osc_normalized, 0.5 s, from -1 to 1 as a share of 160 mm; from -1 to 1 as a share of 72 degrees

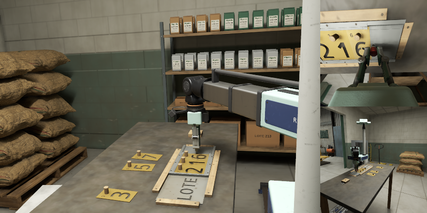R 576 450 46, 0 0 -100, 100 0 0, 18. Camera -523 276 447, 94 27 -22, 26 -96 -6

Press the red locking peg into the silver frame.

[0.001, 0.000, -0.094, 0.000, 0.000, 0.000, 0.98]
